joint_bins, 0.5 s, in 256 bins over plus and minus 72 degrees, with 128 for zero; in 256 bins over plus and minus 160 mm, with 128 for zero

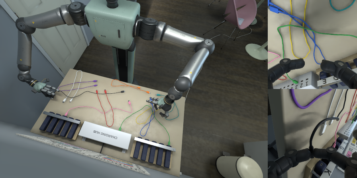R joints 83 64 -137 69 8 58 35, 537 -392 32, 20 80 -56, -24 60 77, 2, tips 0 -12 128, 23 78 145, 0 8 130, -23 82 144. L joints 103 84 -109 111 -70 2 -13, 465 439 138, 20 -15 -97, 63 78 1, 25, tips 0 23 129, 23 -103 129, 0 -20 131, -23 -103 129. Torso joints 769. Base. Camera 768 305 966, -46 -8 -89, -26 96 5

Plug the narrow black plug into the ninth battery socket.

132 130 129 134 115 120 121 0 128 128 128 128 128 128 128 128 127 128 124 129 128 128 128 128 128 128 128 51 128 128 128 128 128 128 128 128 128 128 128 128 127 128 128 128
